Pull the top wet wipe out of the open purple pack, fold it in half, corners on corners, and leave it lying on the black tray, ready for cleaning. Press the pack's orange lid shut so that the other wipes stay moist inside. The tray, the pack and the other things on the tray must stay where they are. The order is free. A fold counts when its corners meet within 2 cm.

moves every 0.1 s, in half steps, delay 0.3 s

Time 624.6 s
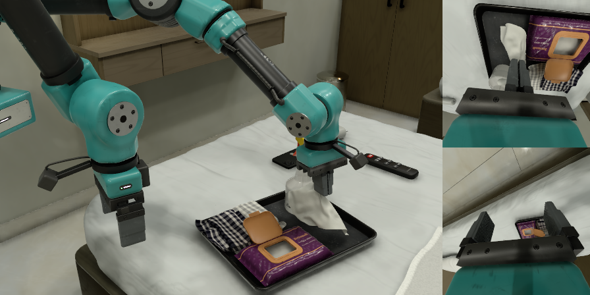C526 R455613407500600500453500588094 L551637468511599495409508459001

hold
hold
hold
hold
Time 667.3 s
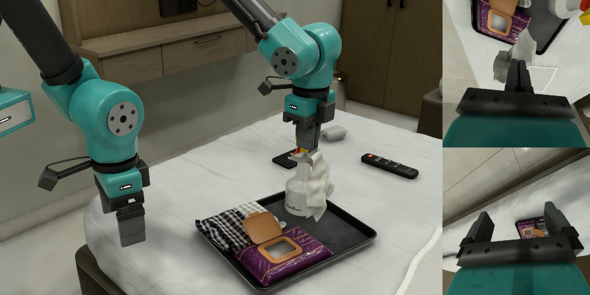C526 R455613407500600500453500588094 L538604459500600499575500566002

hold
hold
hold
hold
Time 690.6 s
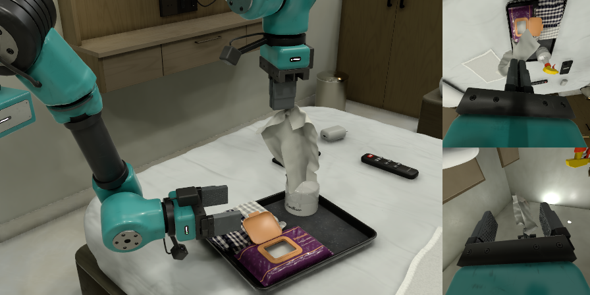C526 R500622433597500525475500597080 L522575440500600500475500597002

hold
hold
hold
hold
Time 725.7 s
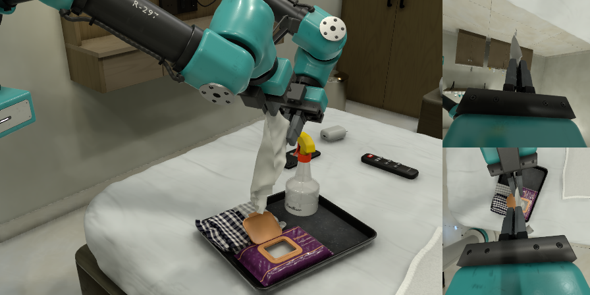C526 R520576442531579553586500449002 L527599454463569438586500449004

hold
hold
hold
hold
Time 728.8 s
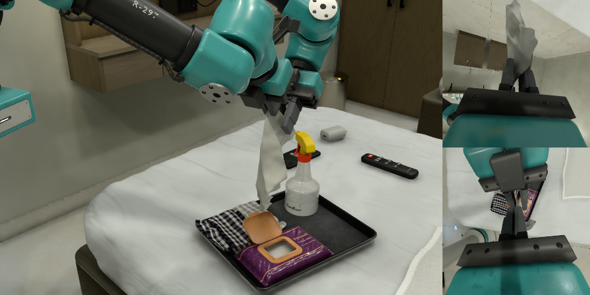C526 R520576442531579553586500449002 L523589446464572440586500449014

hold
hold
hold
hold
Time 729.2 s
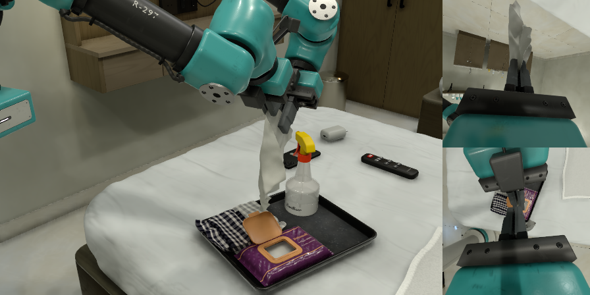C526 R520576442531579553586500449002 L523589446464572440586500449002

hold
hold
hold
hold
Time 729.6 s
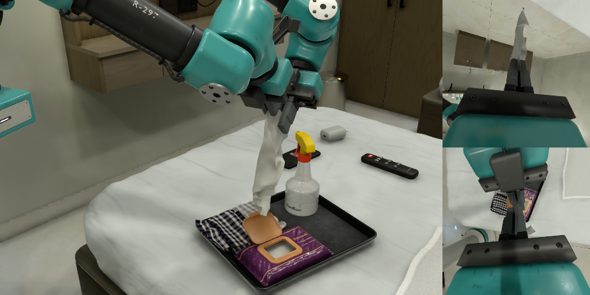C526 R520576442531579553586500449002 L523589446464572440586500449002

hold
hold
hold
hold
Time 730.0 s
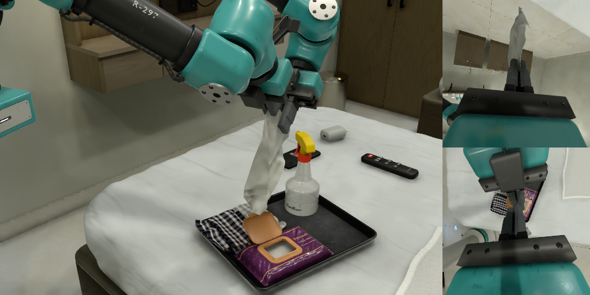C526 R520576442531579553586500449002 L523589446464572440586500449002

hold
hold
hold
hold
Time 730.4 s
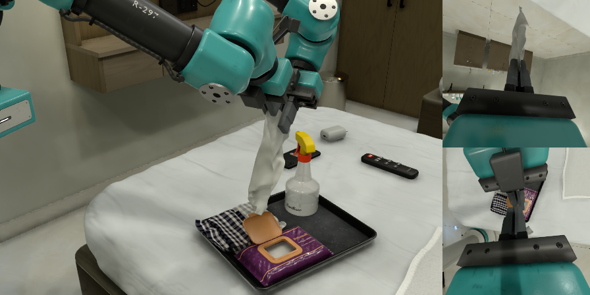C526 R520576442531579553586500449002 L523589446464572440586500449002

hold
hold
hold
R500500500500500500520
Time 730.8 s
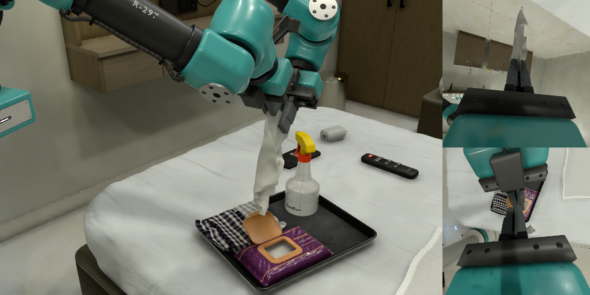C526 R520576442531579553586500449002 L523589446464572440586500449002

hold
hold
hold
R500496498500500500504
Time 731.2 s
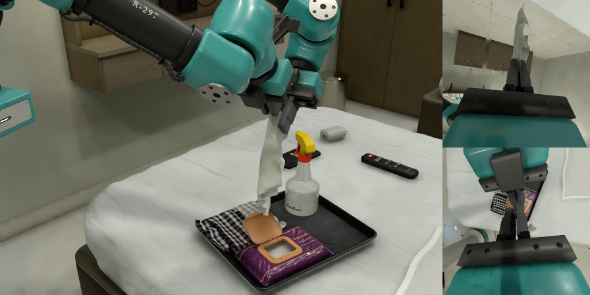C526 R520576442531579553586500449012 L523589446464572440586500449002

R493482489
R486470477502500500506 L500498500504500499500
R482472467507502496500 L500492502511500493500
R481486463514502490503 L503486503518500488500
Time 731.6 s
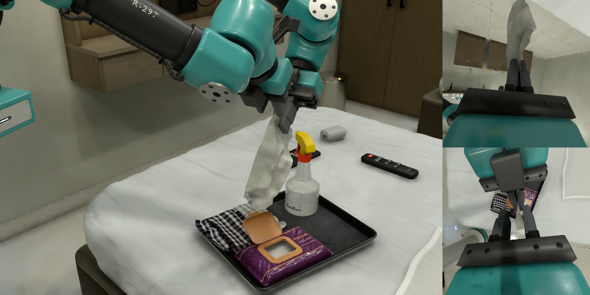C526 R519576442531579553586500449026 L523589446464572440586500449002

R482508467522502487500 L503482505522500487500
R483530471527502483503 L501484506522500489500
R486540475526504481500 L501484506522500489500
R488542474526504481503 L503484505522500487500
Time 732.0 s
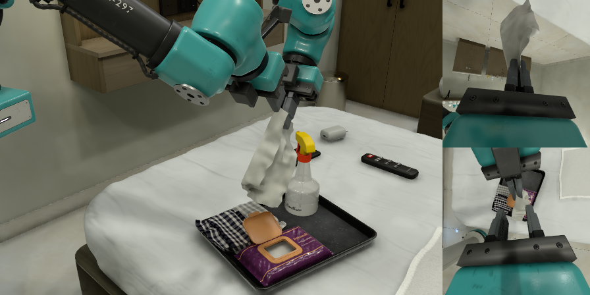C526 R516571435536572559586500448035 L523587446469579448586500449002

R488540474528504481500 L503484505522500487500
R488540474528504481504 L501484506523500486500
R487540472528504481500 L503482505523500486500
R487540472528504481503 L503482503522500487500
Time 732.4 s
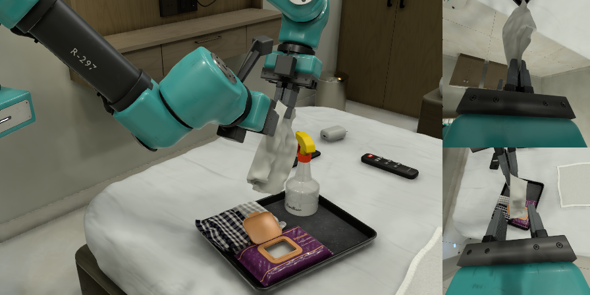C526 R512580429546553572584500446041 L523583448477589462586500449002

R489538472526504481500 L503484505522500487500
R488538474526504481500 L503482505522500487500
R488534474525504484500 L501484506522500489500
R489528480520504487500 L501484506522500487500
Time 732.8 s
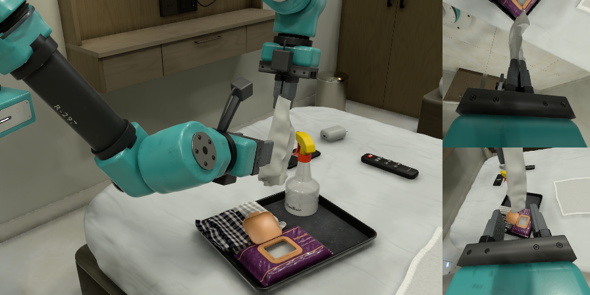C526 R509588423554529579583500444048 L524579449487596477586500449002

R493516489511502493500 L503482505522500487500
R500502498503500497503 L503484505518500490500
L500492502511500493500
hold
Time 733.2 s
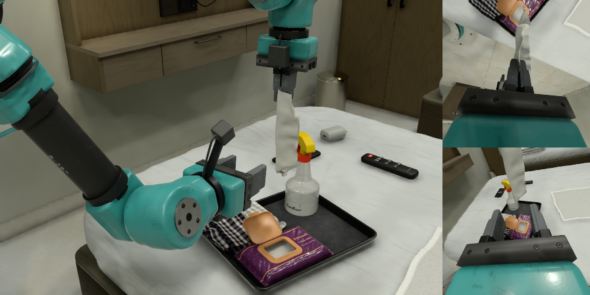C526 R507595418558510580581500441048 L525575450497600494586500449002

hold
hold
hold
hold
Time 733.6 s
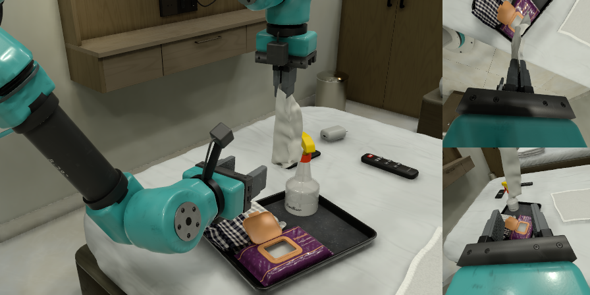C526 R507595418558509581581500441051 L525574451501600501586500449002

hold
hold
hold
hold
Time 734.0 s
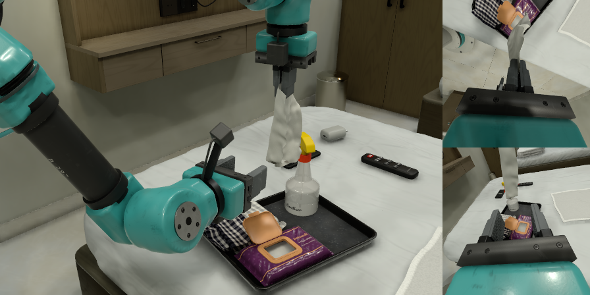C526 R507595418558509581581500441051 L525574451501600500586500449002

hold
hold
hold
hold
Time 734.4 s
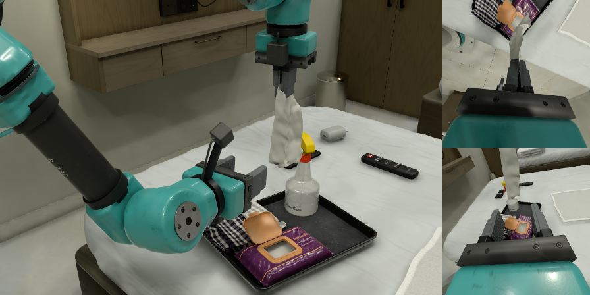C526 R507595418558509581581500441051 L525574451500600500586500449002

hold
hold
hold
hold
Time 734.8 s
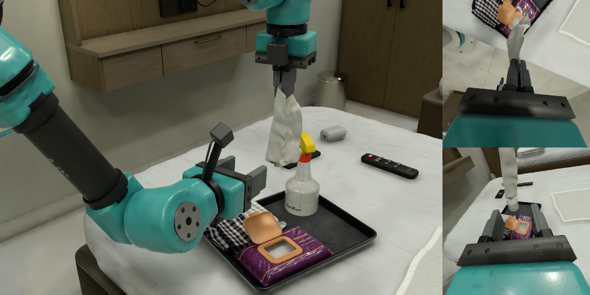C526 R507595418558509581581500441051 L525574451500600500586500449002

hold
hold
hold
hold
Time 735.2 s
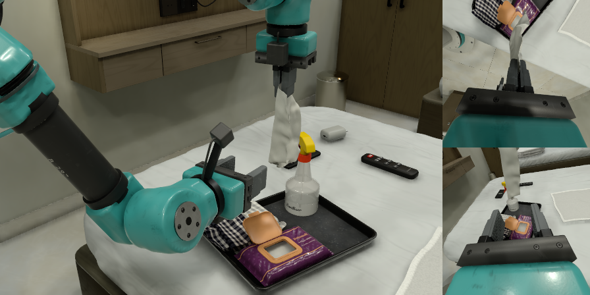C526 R507595418558509581581500441051 L525574451500600500586500449002

hold
hold
hold
hold
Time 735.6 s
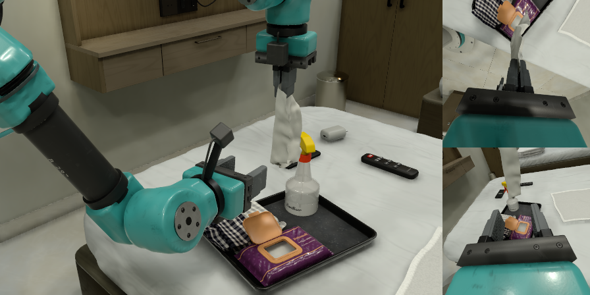C526 R507595418558509581581500441051 L525574451500600500586500449002

hold
hold
hold
hold
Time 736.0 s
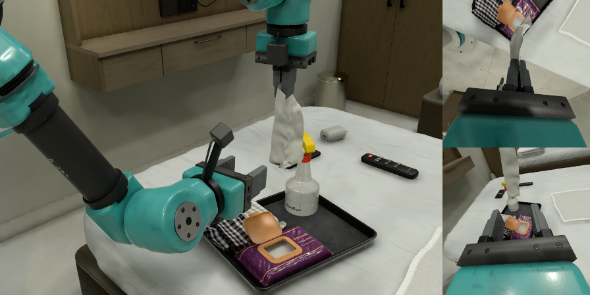C526 R507595418558509581581500441051 L525574451500600500586500449002

hold
hold
hold
hold
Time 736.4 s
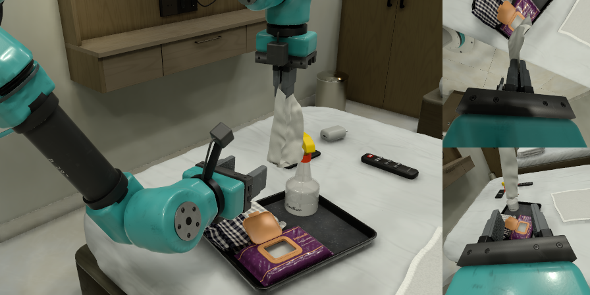C526 R507595418558509581581500441051 L525574451500600500586500449002

hold
hold
hold
hold
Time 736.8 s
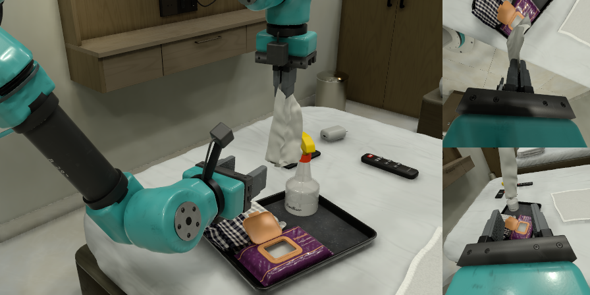C526 R507595418558509581581500441051 L525574451500600500586500449002

hold
hold
hold
hold
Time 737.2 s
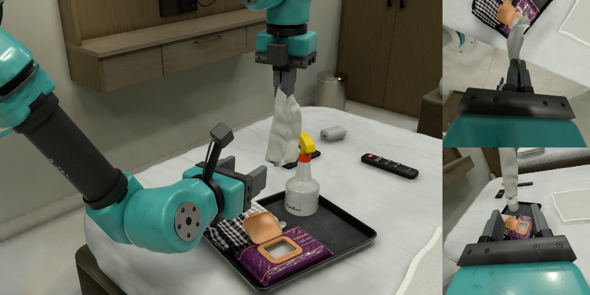C526 R507595418558509581581500441051 L525574451500600500586500449002

hold
hold
hold
hold
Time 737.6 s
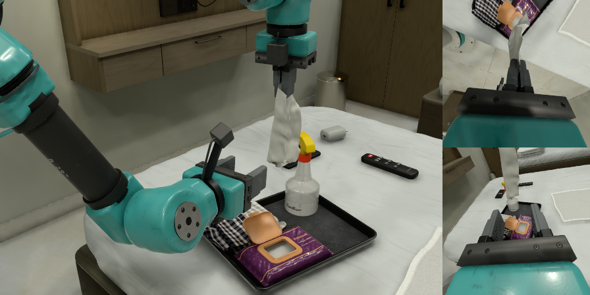C526 R507595418558509581581500441051 L525574451500600500586500449002

hold
hold
hold
hold
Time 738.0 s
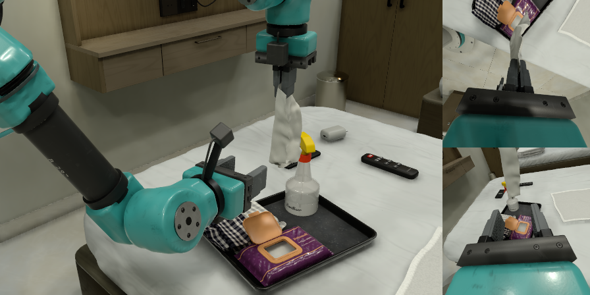C526 R507595418558509581581500441051 L525574451500600500586500449002

hold
hold
hold
hold
hold
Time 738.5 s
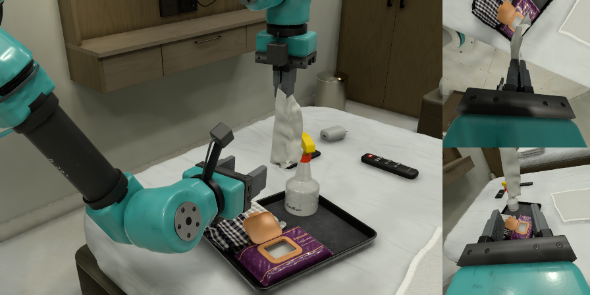C526 R507595418558509581581500441051 L525574451500600500586500449002

hold
hold
hold
hold
